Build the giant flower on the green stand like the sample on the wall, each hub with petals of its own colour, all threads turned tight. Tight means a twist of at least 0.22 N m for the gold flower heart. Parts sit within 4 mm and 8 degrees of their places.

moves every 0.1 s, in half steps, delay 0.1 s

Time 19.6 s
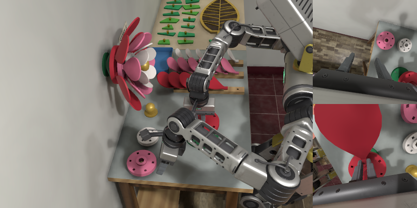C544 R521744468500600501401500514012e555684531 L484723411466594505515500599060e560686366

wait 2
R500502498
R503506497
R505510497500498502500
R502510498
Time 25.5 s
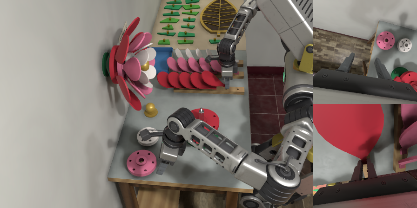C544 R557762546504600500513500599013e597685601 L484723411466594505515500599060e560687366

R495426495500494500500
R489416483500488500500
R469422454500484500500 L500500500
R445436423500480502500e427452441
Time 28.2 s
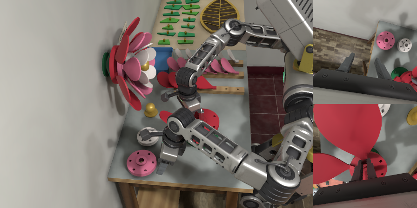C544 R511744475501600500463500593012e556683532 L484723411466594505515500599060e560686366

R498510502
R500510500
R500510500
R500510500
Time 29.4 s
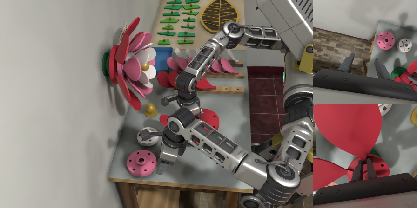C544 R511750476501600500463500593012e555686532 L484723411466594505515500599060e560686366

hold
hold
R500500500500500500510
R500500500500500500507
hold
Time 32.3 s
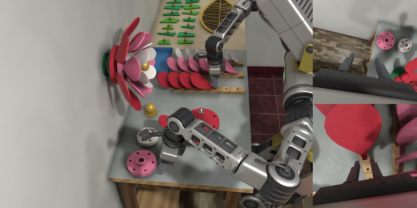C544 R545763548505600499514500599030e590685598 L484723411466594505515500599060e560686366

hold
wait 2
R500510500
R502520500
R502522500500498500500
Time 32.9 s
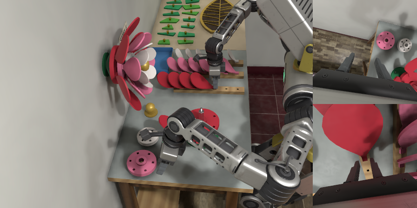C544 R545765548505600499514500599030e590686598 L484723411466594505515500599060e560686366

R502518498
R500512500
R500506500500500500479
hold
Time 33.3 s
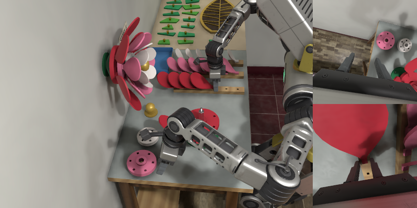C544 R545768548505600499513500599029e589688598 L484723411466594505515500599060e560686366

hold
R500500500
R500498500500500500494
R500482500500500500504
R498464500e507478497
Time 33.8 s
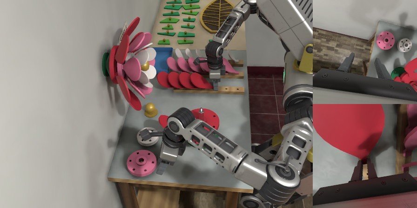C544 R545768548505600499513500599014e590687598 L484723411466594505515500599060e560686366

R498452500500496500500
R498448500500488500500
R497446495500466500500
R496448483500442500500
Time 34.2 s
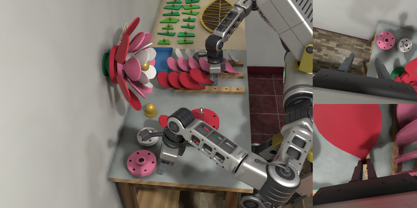C544 R545758548504600500506500600013e592682598 L484723411466594505515500599060e560687366

R492454453500422502500e473478476
R488460422500408502500e452474459
R485466401500400502500e437478443
R480470391500400502500e430486434
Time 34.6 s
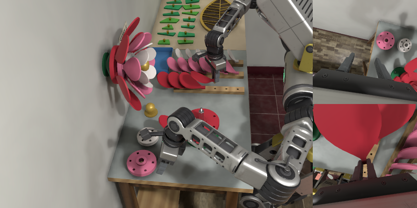C544 R543748536503600502448500586013e583677589 L484723411466594505515500599060e560686366

R481474388498400502500e430490426
R482474384498400500500e435494422
R482472386498400502500e440498417
R482472386498400502500e447502415
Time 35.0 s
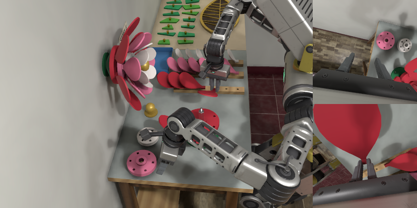C544 R539742511501600503404500527013e568676572 L484723411466594505515500599060e560686366

R482474386498398500500e452506410
R482474386498398500500e458508403
R483476388498402500500e465510405
R486482397498410502500e474512411
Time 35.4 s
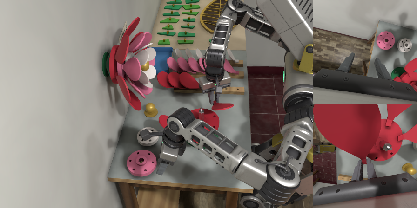C544 R536736487500600502411501455013e559677552 L484723411466594505515500599060e560686366

R488504424498434502500e482518433
R493526456498460500500e488520461
R496540483498482500500
R499542496
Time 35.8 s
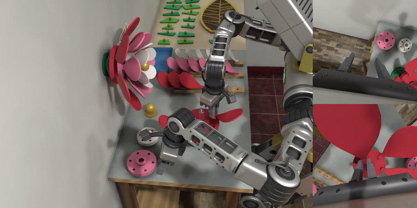C544 R534738472499600501438500422013e556681541 L484723411466594505515500599060e560686366

R500532500
R500516502
R500506502
hold
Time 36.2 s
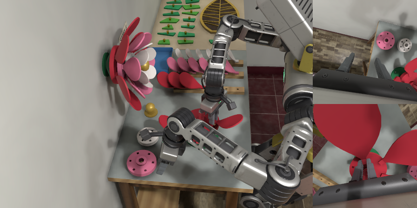C544 R534744472499600500438500421013e555684542 L484723411466594505515500599060e560686366

hold
R500500500
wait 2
R500502500
R498506500
R498510500
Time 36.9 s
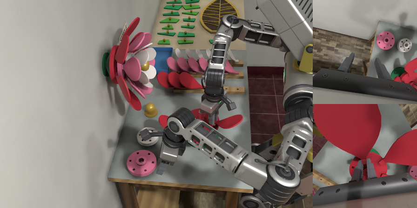C544 R534745472499600500438500421013e555684542 L484723411466594505515500599060e560686366

R500512500
R500512500
R500512500
R500512500
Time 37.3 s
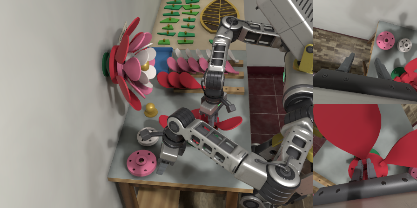C544 R534747472499600500438500421013e555686541 L484723411466594505515500599060e560686366

R500512500
R500512500
R500512500
R500508500
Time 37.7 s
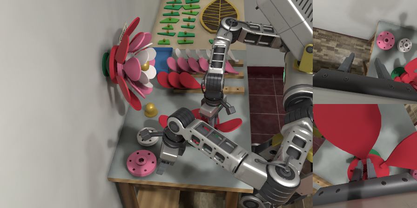C544 R534750472499600500438500421013e555687541 L484723411466594505515500599060e560686366

R500504500
hold
hold
hold
R500500500500500500510
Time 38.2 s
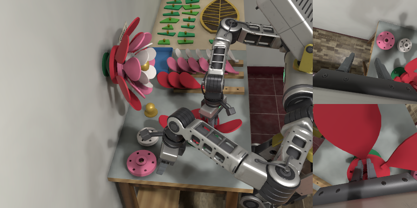C544 R534750472499600500438500421013e555687541 L484723411466594505515500599060e560686366

R500500500500500500507
hold
hold
R500490500
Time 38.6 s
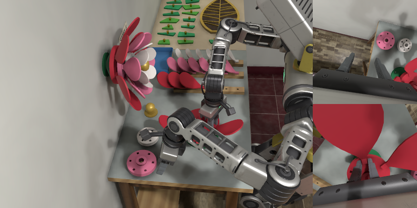C544 R534750472499600500438500421020e555687541 L484723411466594505515500599060e560686366

R500472500
R500444500500508500500e508468500
R500418500500522500500e513452497
R500414508500538500500e516450501
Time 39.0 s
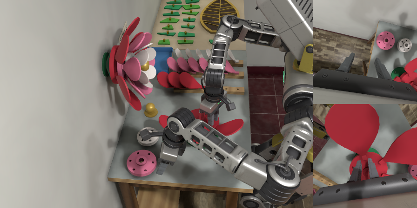C544 R534739472499600500433500426020e556681541 L484723411466594505515500599060e560686366

R499432522502552500500
R498462547502568500500
R498490573502584500500
R500514596502592500511e523486581
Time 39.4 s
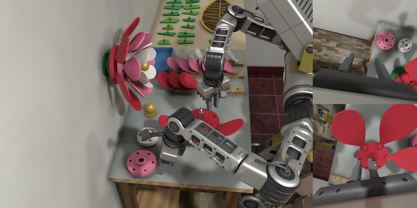C544 R533730482499600502406500467020e560675549 L484723411466594505515500599060e560687366

R500528606502596500500e528490586
R499536610500596498500e533496585
R499540610500596498500
R499540610502596498500
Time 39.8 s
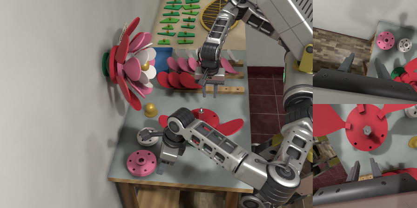C544 R533737505501600502407500536031e567674567 L484723411466594505515500599060e560686366

R499540610502596498500
R498542612502594498500e546508569
R499542610502594498500e548508564
R499540610502594498500e549514560
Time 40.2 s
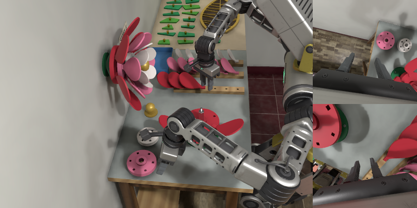C544 R532746529503600502453500588031e576676583 L484723411466594505515500599060e560686366

R499542608500594498500e549518556
R501546592500580498500
R500550566502556498500
R498552536502532500500
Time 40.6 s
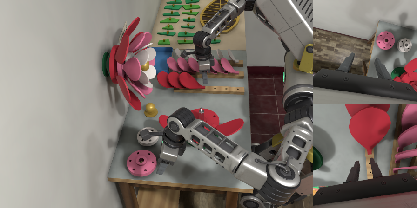C544 R532756548505600500509500600031e584681592 L484723411466594505515500599060e560686366

R501548515
R502536502500502500500
R500518498
hold
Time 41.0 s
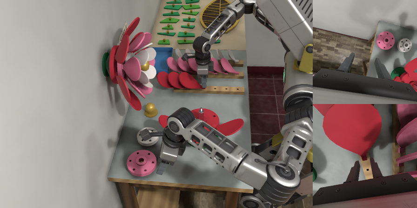C544 R532763550505600499514500599031e583685593 L484723411466594505515500599060e560686366

R500500500
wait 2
R502510498
R502520498500498500500
R502524498
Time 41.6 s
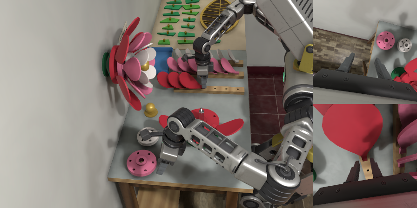C544 R532765550505600499514500599031e583686593 L484723411466594505515500599060e560686366

R500520500
R500512500
R500504500500500500479
hold
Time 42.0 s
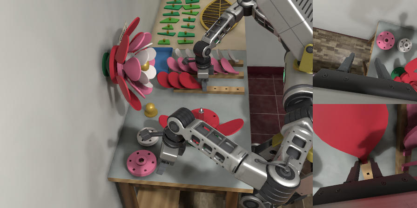C544 R532768550505600499513500599031e582687593 L484723411466594505515500599060e560686366

R500500500
Re500492498
R500498500
R498482500500500500495
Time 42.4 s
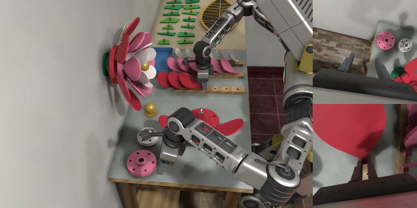C544 R532768550505600499513500599014e582686592 L484723411466594505515500599060e560686366

R498466500500500500504
R498452500500504502500
R497450495500508502500
R491456477500514500500
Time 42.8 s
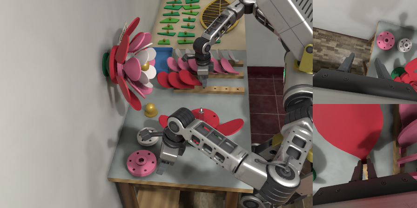C544 R532761550504600499515500599013e584683593 L484723411466594505515500599060e560686366

R482464451500518500500
R471460418502522502500e455466445
R464454392502526502500
R461452379502528502500
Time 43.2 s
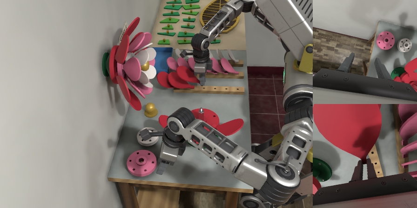C544 R527752537503600499529500596013e576676582 L484723411466594505515500599060e560686366

R461452379500526502500
R460452381500526502500e451476404
R460452381500526502500e459476395
R462454381500526502500
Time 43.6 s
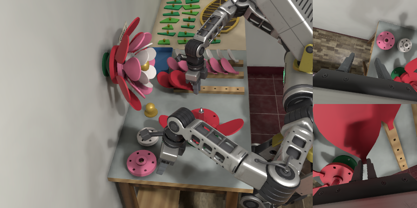C544 R519742511502600499548499588012e565671561 L484723411466594505515500599060e560686366

R464462390500524502500
R474488421500518502500
R483516453500510502500
R492536480500504502500
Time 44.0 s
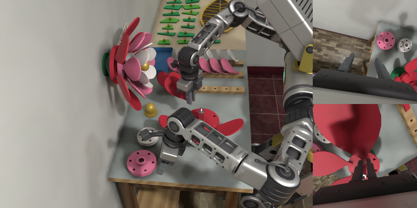C544 R513736490501600499561500579012e560673544 L484723411466594505515500599060e560687366

R497544493e493514492
R500532502
R502516502
hold
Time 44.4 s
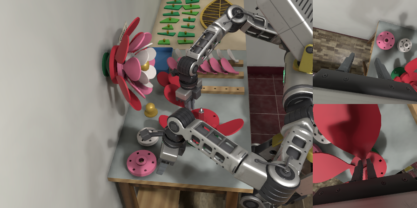C544 R513744489501600499562500579012e559675544 L484723411466594505515500599060e560687366

hold
hold
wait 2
R498504500
R498508502
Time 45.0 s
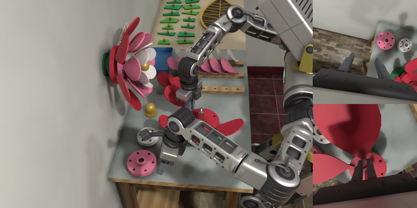C544 R513744489501600499562500579012e559675544 L484723411466594505515500599060e560687366

R498510502
R500510502
R500510500
R500510500
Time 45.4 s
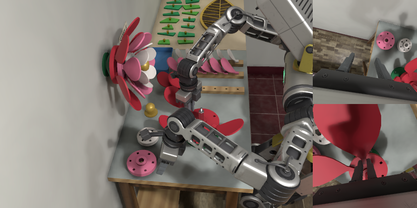C544 R512746489501600499562500579012e558677544 L484723411466594505515500599060e560687366

R500510498
R500510498
R500514498
R500518500498500498500
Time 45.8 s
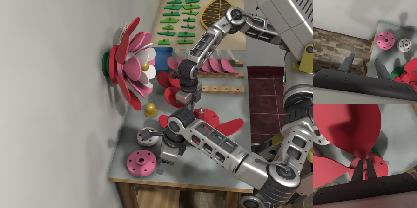C544 R512747489500600499562500579013e558677544 L485723411466594505515500599060e560687366

R500500500500500498500
R498498500500500500500
hold
hold
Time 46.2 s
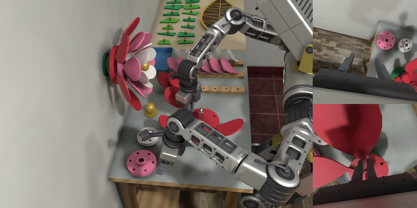C544 R512747489501600499562500579013e558677544 L484723411466594505515500599060e560687366

hold
hold
R502492500500500498500
R502486500
R500486500
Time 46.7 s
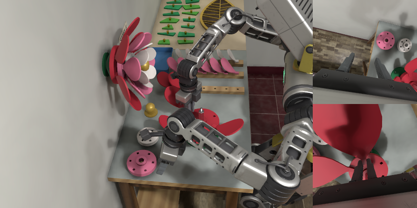C544 R512746489501600499562500579012e558677544 L484723411466594505515500599060e560687366

R500492500
R500496500
hold
R500498500
hold
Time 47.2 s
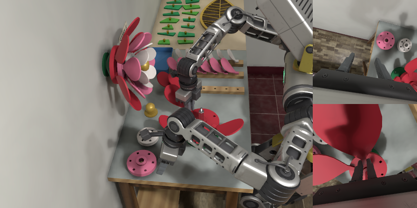C544 R512744489501600499562500579012e558676544 L484723411466594505515500599060e560687366

hold
hold
R500504498498500500500
R500508498495500495500
R500510498495500493500
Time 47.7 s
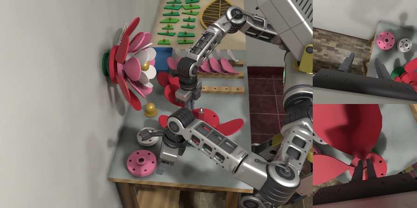C544 R513745489502600498562500579012e558677544 L484723411466594505515500599060e560687366

R500512500
R502512500
R502512500
R500512500
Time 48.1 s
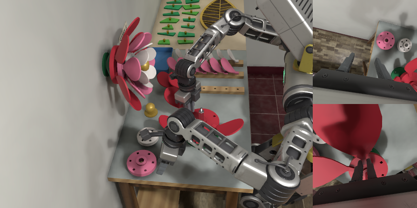C544 R513747489505600497562500579012e557679544 L484723411466594505515500599060e560687366

R498512500
R500512500
R500512500
R500510500
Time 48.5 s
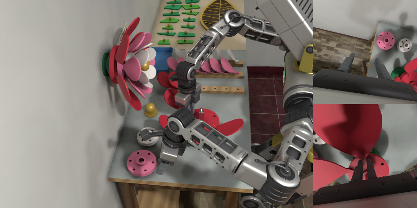C544 R513750489505600497562500579012e557680544 L484723411466594505515500599060e560687366

R500504500
hold
hold
R500500500498500500510
R500500500498500500507
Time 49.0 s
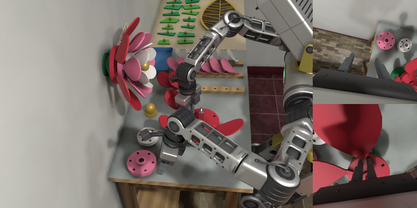C544 R513751489505600497562500579012e557681544 L484723411466594505515500599060e560687366

R500500500500500500500
hold
R500488500
R500470500
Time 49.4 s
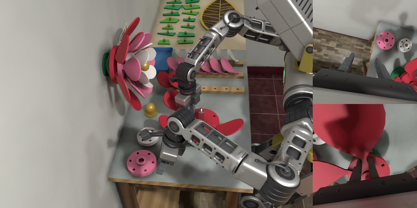C544 R513750489505600496562500579019e557680544 L484723411466594505515500599060e560687366

R500448500500498500500e511472498
R500430500500494500500e513464497
R502436521500488500500
R507462553500480500500
